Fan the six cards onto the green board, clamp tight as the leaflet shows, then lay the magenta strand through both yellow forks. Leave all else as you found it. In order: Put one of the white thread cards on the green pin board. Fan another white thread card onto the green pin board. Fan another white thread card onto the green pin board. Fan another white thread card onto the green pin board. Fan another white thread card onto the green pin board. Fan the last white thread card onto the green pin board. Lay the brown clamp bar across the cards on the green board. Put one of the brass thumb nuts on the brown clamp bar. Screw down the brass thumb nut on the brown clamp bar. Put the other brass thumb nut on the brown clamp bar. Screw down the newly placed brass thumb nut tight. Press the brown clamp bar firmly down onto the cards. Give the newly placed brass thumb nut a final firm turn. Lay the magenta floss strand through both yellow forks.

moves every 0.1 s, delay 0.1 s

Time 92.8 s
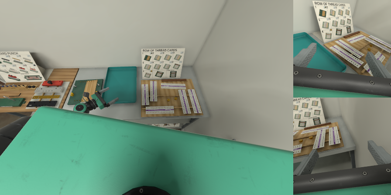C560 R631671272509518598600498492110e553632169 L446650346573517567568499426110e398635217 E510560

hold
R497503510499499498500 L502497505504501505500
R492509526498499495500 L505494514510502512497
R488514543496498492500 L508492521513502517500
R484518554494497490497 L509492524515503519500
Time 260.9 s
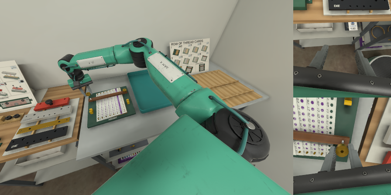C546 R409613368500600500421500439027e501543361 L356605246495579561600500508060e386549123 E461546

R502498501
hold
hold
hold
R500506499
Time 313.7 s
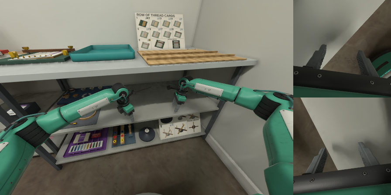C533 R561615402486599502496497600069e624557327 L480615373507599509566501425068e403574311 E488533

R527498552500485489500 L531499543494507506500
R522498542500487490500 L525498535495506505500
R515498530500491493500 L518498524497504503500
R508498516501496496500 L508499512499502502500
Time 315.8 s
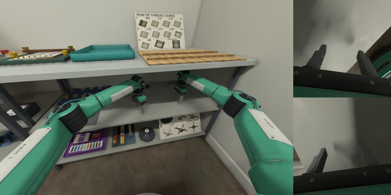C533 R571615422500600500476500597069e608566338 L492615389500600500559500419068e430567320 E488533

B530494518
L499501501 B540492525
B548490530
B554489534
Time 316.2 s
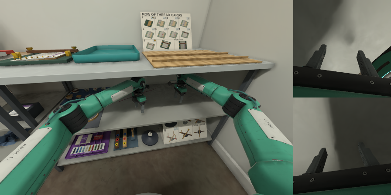C533 R571615422500600500476500597069e606566341 L492615389500600500559500419068e429567322 E488533

B558489536
B559489537
B557489536
R500498499 B553489534
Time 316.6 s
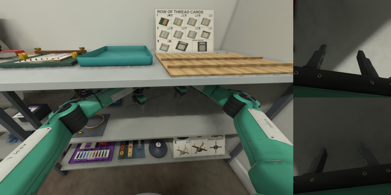C533 R571616421500600499476501597069e606566340 L492615389500600500559500419068e429567321 E488533

B548490530
B539492525
B528494518
B517497511
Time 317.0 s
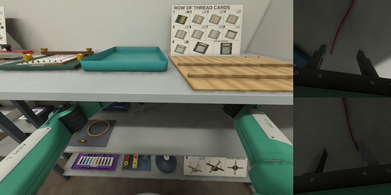C533 R571615421500600499476501597069e607566338 L492615389500600499559500419068e430567320 E488533

hold
hold
hold
hold
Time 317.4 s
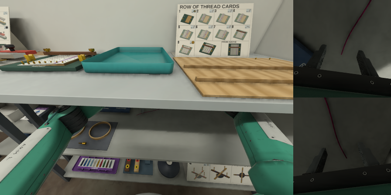C533 R571615422500600500476500597069e608566336 L492615389500600500559500419068e430567319 E488533

hold
hold
R499505494500500500460 L499506496500500500460
R498512490501501500460 L499513493501500500460
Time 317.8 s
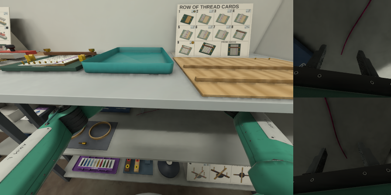C533 R571615421500600500476500597068e609566336 L492615389500600500559500419068e430568319 E488533

R499515492501501499460 L499516494501500500460
R499512496500500500479 L500513497500501500478
R499508499 L500508499
R500502500500500500500
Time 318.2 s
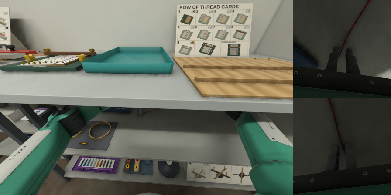C533 R571622419500600500477500597015e611569335 L492622387499600500558500419015e428571319 E488533

hold
hold
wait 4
R499498499 L499498499
R498497499
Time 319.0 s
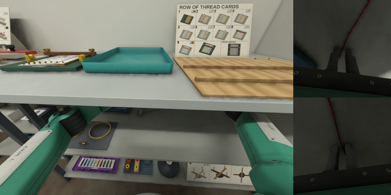C533 R570622419500600500477500597015e610569335 L492622387499600500558500418015e428571319 E488533

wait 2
R500499499
L499500499
R500502499 L499503499
R500505500 L499505499
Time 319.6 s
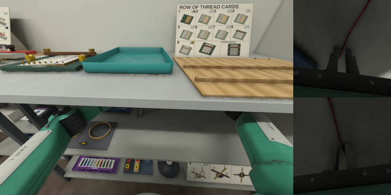C533 R570622419500600500477500597015e610569335 L492622387499600500558500418015e428571319 E488533

R500506500 L500505500
R499504499 L500504500
R499503499 L500503499
R500503499 L499503499
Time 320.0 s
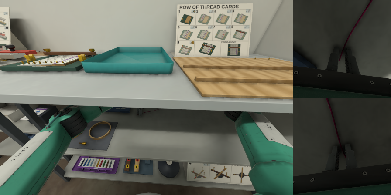C533 R570624419500600500477500597015e610570335 L492625387499600500558500418015e428572319 E488533

L499504500
L499505499
hold
R499504499 L499504499
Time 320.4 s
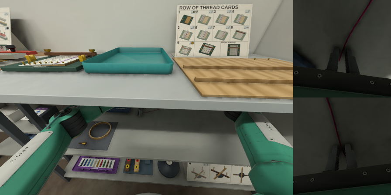C533 R570624420500600500477500597015e610570335 L492625388499600500558501418015e428573319 E488533

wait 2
R500502499500500500491 L499503500500500499491
R500501499 L499502500
L500502499
hold
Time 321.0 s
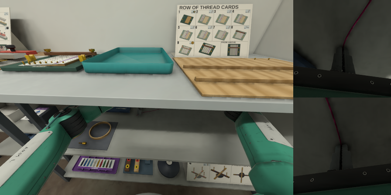C533 R570624419500600500477500597002e610570335 L491625388500600501558500418003e428573319 E488533

hold
R499489498 L500492498
R500479496 L500483497
R501476486500501500500 L500477492500500500500
R501482474500502500500 L500480484500501500500
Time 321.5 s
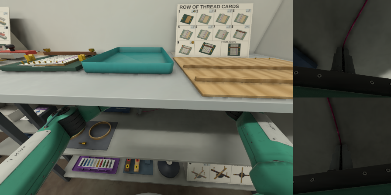C533 R570618417500600500477500597002e613568334 L492619386500600500558500418003e427570319 E488533

R502490462500502500500 L500487474500503500500
R502496454500503500500 L499493466500505500500
R503499450500503500500 L499497461499505500500
R502499449499503500500 L500499458499505500500
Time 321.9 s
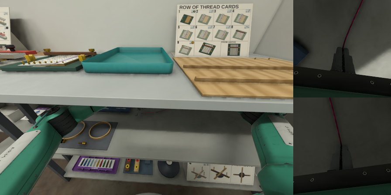C533 R571616399500600501481499598002e627568324 L492616373500600500553500415003e417570317 E488533

R502499449499503500500 L500500457500505500500
R502500450499503500500 L500500457500505500500
R503499450499503500500 L500499457499505500500
R503499449499503500500 L500499456499506500500
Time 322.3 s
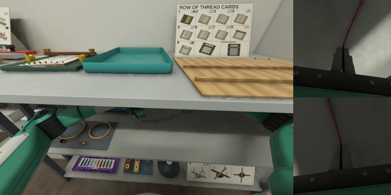C533 R573616378501600501485499599002e639568313 L492616355500600501547501411003e408572314 E488533

R502499449499504500500 L499499456499506500500
R502499450499504501500 L500500457499505500500
R502499450499503501500e520493473 L500500458499505500500
R503499451499503500500e518493474 L500500459499505500500
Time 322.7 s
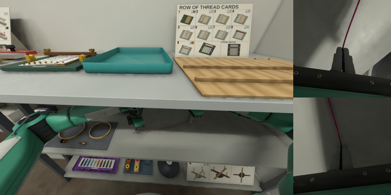C533 R574616357500600501490499600002e648567302 L492616337500600500539500408003e403573312 E488533

R502499457 L500500465500504500500
R502500466499502500500 L500500472500504500500
R500499481 L500499484
hold
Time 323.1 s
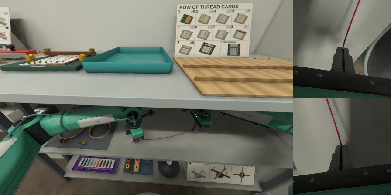C533 R574615343500600500493500600002e653565294 L492615325500600500534500406003e401574311 E488533

hold
R500499499
R500499499
hold
hold
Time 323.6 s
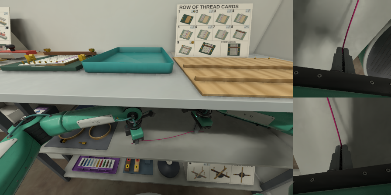C533 R574615343500600500493500600002e653565294 L492616325500600500534500406003e401574311 E488533

R500500500 L500500500
hold
hold
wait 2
B498502499
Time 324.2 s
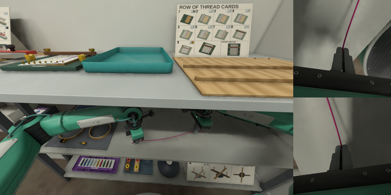C533 R574616343500600500493500600002e653565294 L492616325500600500534500406003e401574311 E488533

B493508495
B484516488
L499498498500500500500 B476525482
B469532477
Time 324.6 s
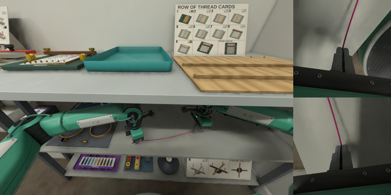C533 R574616343500600500493500600002e652565294 L492616325500600500534500406003e401574310 E488533

B463538473
R500499499 B458543470
B456547467
B455548466
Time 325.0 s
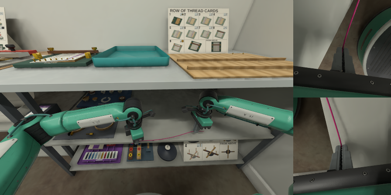C533 R574615343500600500493500600002e653565294 L492615325500600500534500406003e401574311 E488533

B455548466
B456545468
B460541470
L500500500 B466536474
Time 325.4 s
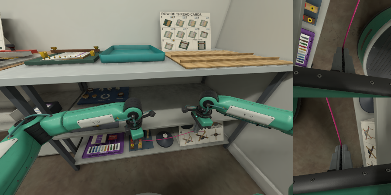C533 R575615343500600500493500600002e653565294 L492616325500600500534500406003e401574311 E488533

B472529479
B479521485
B487513491
hold
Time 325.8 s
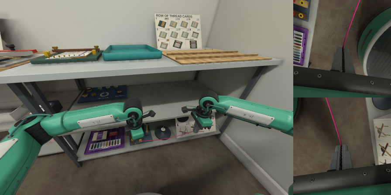C533 R575615343500600500493500600002e653565294 L492616326500600500534500406003e401574311 E488533

hold
hold
hold
hold
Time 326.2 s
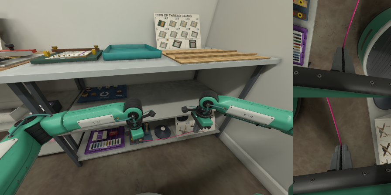C533 R575616343500600500493500600002e653565294 L492616325500600500534500406003e401574311 E488533

hold
hold
hold
R500498500 L500498500
R500495500e499496501 L500495500e500496500
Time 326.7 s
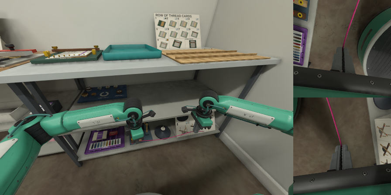C533 R575615343500600500493500600002e653565294 L492616325500600500534500406003e401574311 E488533

R499490499e499491501 L500491499e500492500
R499486499e500487501 L499487499e500488500
R500484499e500486501 L499484499e500486500
R500480499e500484501 L500480500e500483500
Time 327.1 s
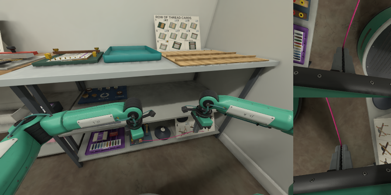C533 R575615343500600500493500600002e653564294 L492615325500600500534500406003e401573311 E488533

R500476499e499481501 L500476499e501480500
R499475500e499478501 L500475499e500478500
R499475500e499477501 L500475499e500477500
R500476499e499477501 L499477500e500477500
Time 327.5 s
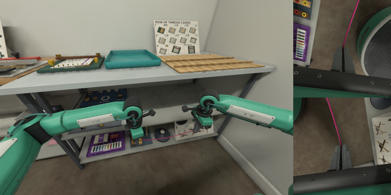C533 R574614343500600500493500600002e653565294 L492614325500600500534500406003e401573311 E488533

R500476499e500478501 L499477500e500478500
R500479499e499481501 L500479499e500480500
R499479500e499480501 L500479499e500480500
R499476500e499478501 L500477499e500479500
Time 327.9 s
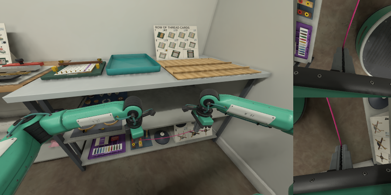C533 R575614343500600500493500600002e653565294 L492614325500600500534500406003e401573311 E488533

R499475499e499477501 L499476499e500478500
R500478499e500478501 L499478499e500479500
R500481499e500481501 L500481500e500482500
R500481500e500483501 L500482500e500483500
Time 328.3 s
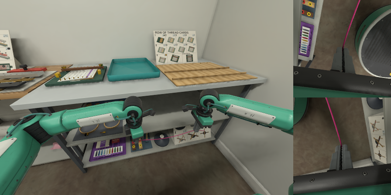C533 R575614343500600500493500600002e653564294 L492614325500600500534500406003e401573311 E488533

R500480499e499483501 L500480499e500482500
R499479499e499481501 L499479499e500481500
R499479499e499480501 L499479499e500481500
R499479500e499481501 L499480499e500481500
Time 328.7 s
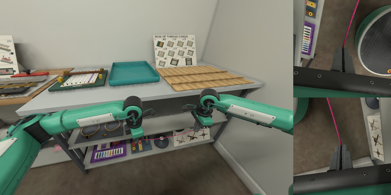C533 R574614343500600500493500600002e653564294 L492614325500600500534500406003e401573311 E488533

R500479499e500481501 L500480499e500480500
R500481499e500481501 L500481499e500482500
R500481499e500482501 L500481499e500483500
R499482500e499483501 L499482499e500484500
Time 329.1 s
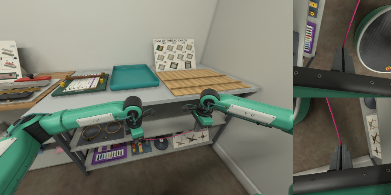C533 R575613343500600500493500600002e653564294 L492614325500600500534500406003e401573311 E488533

R499481499e499483501 L499481499e500483500
R500480499e499483501 L499481499e500482500
R500482499e500483501 L500482500e500483500
R499482499e499483501 L500482500e501483500
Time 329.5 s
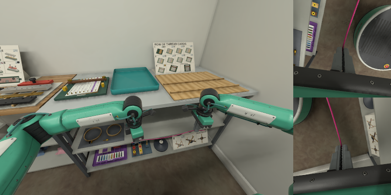C533 R575613343500600500493500600002e653564294 L492614325500600500534500406003e401573311 E488533

R499480499e499481501 L500480499e500481500
R500478499e499479501 L499478499e500479500
R500478499e499480501 L499479499e500480500
R499479499e499480501 L499480499e500481500
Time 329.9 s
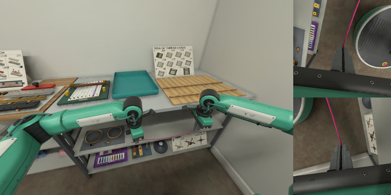C533 R575614343500600500493500600002e653565294 L492614325500600500534500406003e401573311 E488533

R499479499e499480501 L500479499e500481500
R499477499e499479501 L500478499e500479500
R500477499e499478501 L500477499e500478500
R500477499e499477501 L499477499e500478500
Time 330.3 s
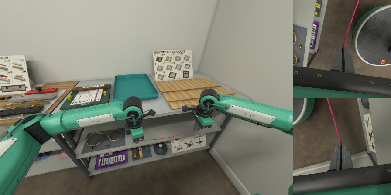C533 R574614343500600500493500600002e653565294 L492614325500600500534500406003e401573311 E488533

R499478499e499478501 L499478499e500479500
R499480499e499479501 L499480499e500480500
R499483499e499481501 L499484499e499482499
R500487499e499486501 L499488499e501487500
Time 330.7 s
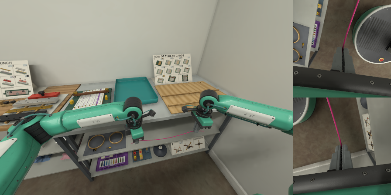C533 R574615343500600500493500600002e653565294 L492615325500600500534500406003e401574311 E488533

R500491499e499491501 L499491499e501493500
Le501498500
hold
R499498499 L500499499
